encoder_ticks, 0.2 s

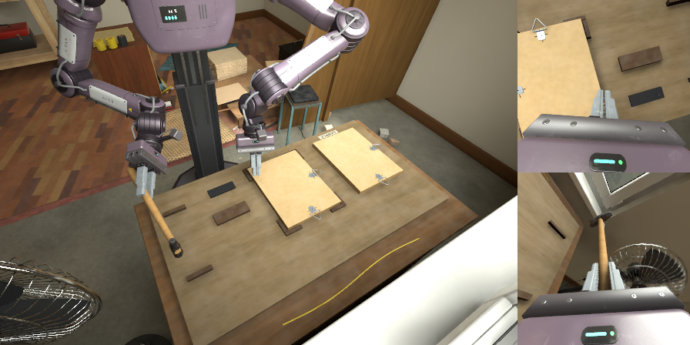R joints -7 33 -48 115 60 -24 -59, 500 -193 188, 96 -17 -23, 16 -35 92, 18. L joints 62 45 -95 115 -55 -47 136, 426 115 90, 40 -7 -91, -15 -99 1, 2. Torso joints 810. Base. Camera 945 -49 716, -62 21 -76, 29 96 2
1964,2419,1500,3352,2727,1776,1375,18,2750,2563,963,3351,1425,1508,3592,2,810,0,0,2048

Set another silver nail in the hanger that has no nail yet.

1963,2419,1499,3350,2729,1782,1379,12,2766,2682,941,3376,1513,1562,3481,0,810,0,0,2048
